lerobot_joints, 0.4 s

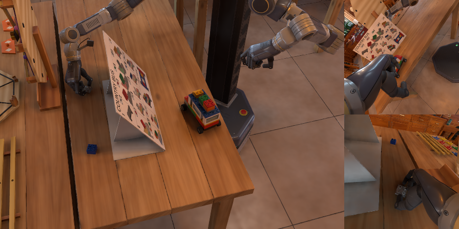R joints 49 54 -54 54 77 -68 -24, 603 -300 2, -12 39 -91, 95 30 0, 21, tips 17 22 107, 17 72 108, 7 44 74, -10 40 66, -21 39 60. L joints 96 71 -60 116 114 -100 -43, 300 301 203, 0 0 -100, -38 93 0, 27, tips 16 -18 106, 16 -76 108, 7 -43 74, -10 -40 66, -21 -39 59. Torso joints 485. Base. Camera 1304 590 1129, -53 -35 -77, -55 84 0
{"right_j1.pos": 48.7, "right_j2.pos": 54.1, "right_j3.pos": -53.7, "right_j4.pos": 53.7, "right_j5.pos": 77.3, "right_j6.pos": -67.9, "right_j7.pos": -24.1, "right_grip.pos": 22, "right_thumb_x.pos": 16.7, "right_thumb_y.pos": 22.0, "right_thumb_z.pos": 106.7, "right_index_x.pos": 17.0, "right_index_y.pos": 71.8, "right_index_z.pos": 108.0, "right_middle_x.pos": 6.7, "right_middle_y.pos": 44.0, "right_middle_z.pos": 74.4, "right_ring_x.pos": -9.7, "right_ring_y.pos": 40.3, "right_ring_z.pos": 65.9, "right_little_x.pos": -21.4, "right_little_y.pos": 39.2, "right_little_z.pos": 59.5, "left_j1.pos": 95.7, "left_j2.pos": 70.9, "left_j3.pos": -59.8, "left_j4.pos": 116.1, "left_j5.pos": 113.8, "left_j6.pos": -99.6, "left_j7.pos": -42.7, "left_grip.pos": 28, "left_thumb_x.pos": 15.8, "left_thumb_y.pos": -17.7, "left_thumb_z.pos": 106.3, "left_index_x.pos": 16.2, "left_index_y.pos": -76.3, "left_index_z.pos": 108.1, "left_middle_x.pos": 6.5, "left_middle_y.pos": -43.4, "left_middle_z.pos": 73.8, "left_ring_x.pos": -9.6, "left_ring_y.pos": -40.2, "left_ring_z.pos": 66.0, "left_little_x.pos": -21.0, "left_little_y.pos": -39.4, "left_little_z.pos": 59.3, "t1.pos": 484.9, "forward.pos": 0.0, "left.pos": 0.0, "turn_left.pos": 0.0}

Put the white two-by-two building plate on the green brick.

{"right_j1.pos": 48.6, "right_j2.pos": 53.5, "right_j3.pos": -53.7, "right_j4.pos": 53.4, "right_j5.pos": 77.0, "right_j6.pos": -67.3, "right_j7.pos": -24.4, "right_grip.pos": 0, "right_thumb_x.pos": 16.3, "right_thumb_y.pos": 24.3, "right_thumb_z.pos": 105.4, "right_index_x.pos": 18.1, "right_index_y.pos": 61.5, "right_index_z.pos": 105.7, "right_middle_x.pos": 6.7, "right_middle_y.pos": 43.0, "right_middle_z.pos": 72.4, "right_ring_x.pos": -9.7, "right_ring_y.pos": 40.3, "right_ring_z.pos": 64.9, "right_little_x.pos": -21.4, "right_little_y.pos": 39.2, "right_little_z.pos": 58.5, "left_j1.pos": 95.7, "left_j2.pos": 70.9, "left_j3.pos": -59.8, "left_j4.pos": 116.1, "left_j5.pos": 113.8, "left_j6.pos": -99.6, "left_j7.pos": -42.7, "left_grip.pos": 29, "left_thumb_x.pos": 16.0, "left_thumb_y.pos": -18.2, "left_thumb_z.pos": 106.7, "left_index_x.pos": 16.2, "left_index_y.pos": -76.4, "left_index_z.pos": 108.1, "left_middle_x.pos": 6.6, "left_middle_y.pos": -44.1, "left_middle_z.pos": 73.2, "left_ring_x.pos": -9.7, "left_ring_y.pos": -40.2, "left_ring_z.pos": 65.5, "left_little_x.pos": -21.6, "left_little_y.pos": -39.4, "left_little_z.pos": 58.8, "t1.pos": 484.8, "forward.pos": 0.0, "left.pos": -0.3, "turn_left.pos": 0.0}
